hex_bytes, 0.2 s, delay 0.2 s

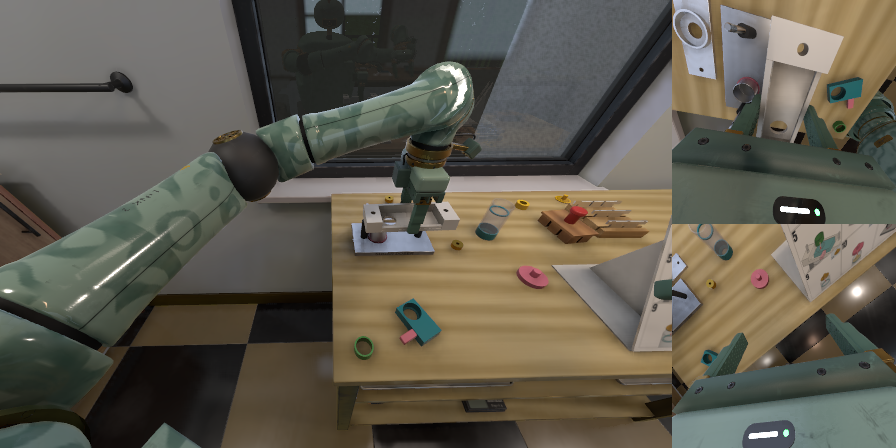R 428 222 111, 21 87 44, 89 1 -45, 110. L 147 290 347, 0 100 0, 2 0 -100, 57. Base. Camera 438, 0 67 75, 100 0 0

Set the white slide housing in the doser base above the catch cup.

80080080080080080000080C7147FF7FE7E681E924800800800
